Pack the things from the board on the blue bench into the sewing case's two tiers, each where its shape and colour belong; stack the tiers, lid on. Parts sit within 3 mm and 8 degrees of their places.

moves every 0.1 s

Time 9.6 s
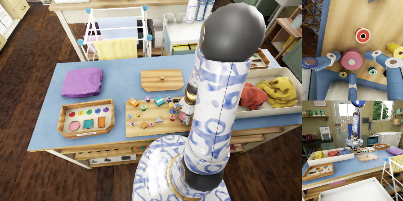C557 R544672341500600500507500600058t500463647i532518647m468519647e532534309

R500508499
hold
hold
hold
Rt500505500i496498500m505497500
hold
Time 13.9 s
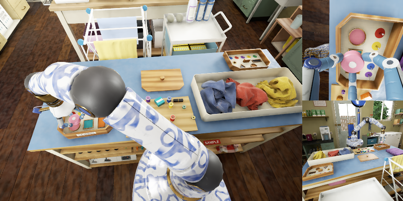C557 R409653329501600500526500597045t500470646i527515646m474515646e475553294

R462531496
R481537498
R494531500
R498521501
R500510501
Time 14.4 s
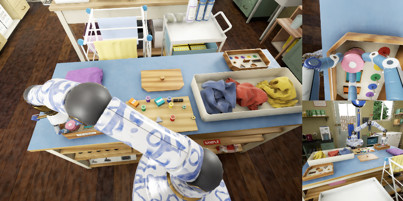C557 R401667328501600500526500596045t500470646i527515646m474515646e466567296

hold
R501500500500500501500
R500500500
hold
R500500501
R501502505
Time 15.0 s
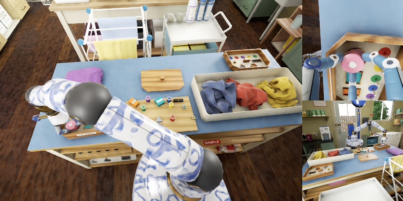C557 R401668328500600500526500596045t500470646i527515646m474515646e466567296

R502504508
R501504506
hold
hold
R501499500
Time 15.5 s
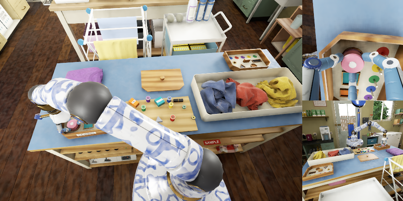C557 R401669330500600500526500596045t500470646i527515646m474515646e466568297

hold
R501500500
R501501500501500499500
R500503500
R500504500
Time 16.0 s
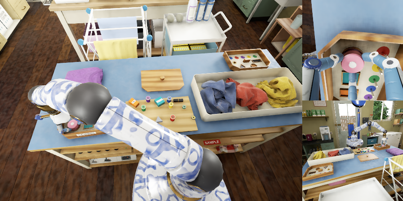C557 R402670330501600501526499596045t500470646i527515646m474515646e465568297

R500505500
R500505500
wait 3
Rt500507498i492496497m508495497
Rt500502499i497498499m503498499
R501500500t500499500i501500500m499500500
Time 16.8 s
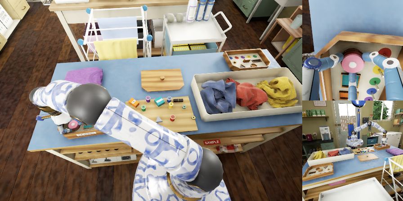C557 R402671330501600501526499596045t500470646i527515646m474515646e465569297

Rt500499500i501500500m499501500
Rt500498500i501501500m499501500
Rt500498500i502501500m498501500
Rt500497500i503502500m497502500
hold
Rt500498500i501501500
hold
